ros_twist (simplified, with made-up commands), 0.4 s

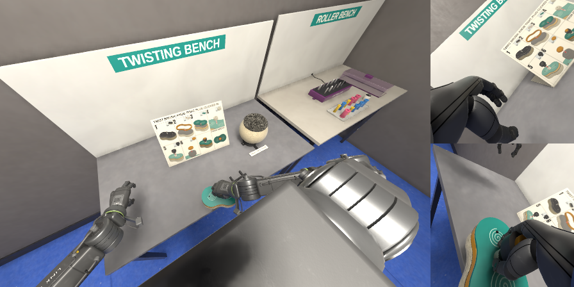R 286 -172 123, 0 0 -100, 84 54 0, 21, tips 12 30 102, 18 64 105, 3 63 104, -11 66 102, -23 70 92. L 469 150 191, 43 -7 -90, -84 32 -43, 41, tips 12 -12 104, 20 -66 106, 5 -67 105, -8 -34 55, -18 -33 50. Base. Head -31 52. Camera 117 -38 790, 53 -32 -79, -52 -85 0

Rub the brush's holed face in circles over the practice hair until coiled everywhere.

right_twist: {linear: {x: 0.000, y: -0.001, z: 0.000}, angular: {x: 0.00, y: 0.00, z: 0.00}}
right_gripper: {position: 0.005}
right_thumb: {thumb_x: 0.000, thumb_y: 0.000, thumb_z: 0.000}
right_index: {index_x: 0.000, index_y: 0.000, index_z: 0.000}
right_middle: {middle_x: 0.000, middle_y: 0.000, middle_z: 0.000}
right_ring: {ring_x: 0.000, ring_y: 0.004, ring_z: 0.000}
right_little: {little_x: 0.000, little_y: 0.000, little_z: 0.000}
left_twist: {linear: {x: 0.000, y: -0.001, z: 0.000}, angular: {x: 0.00, y: 0.00, z: 0.00}}
left_gripper: {position: 0.042}
left_thumb: {thumb_x: 0.000, thumb_y: 0.000, thumb_z: 0.000}
left_index: {index_x: 0.000, index_y: 0.000, index_z: 0.000}
left_middle: {middle_x: 0.000, middle_y: 0.000, middle_z: 0.000}
left_ring: {ring_x: 0.000, ring_y: 0.000, ring_z: 0.000}
left_little: {little_x: 0.000, little_y: 0.000, little_z: 0.000}
cmd_vel: {linear: {x: 0.000, y: -0.029}, angular: {z: -0.005}}
head: {pan: 0.00, tilt: 0.00}
